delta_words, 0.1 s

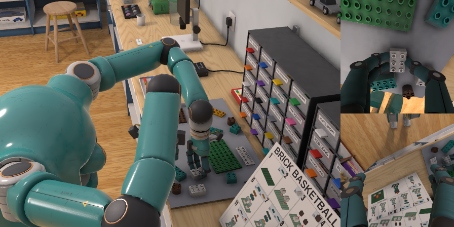R -16 678 729, 0 100 1, 18 -1 98, 126, tips 0 -75 146, 12 74 147, -12 74 147. L 87 923 1012, 0 100 0, 41 0 -91, 27, tips 0 23 145, 12 -21 147, -12 -21 147. Base. Camera 955, 0 57 82, 100 1 0

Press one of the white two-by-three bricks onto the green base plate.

R right 0 L right 1 up 6 away 1 close 16t500473487i500521491m500521491 B500500500
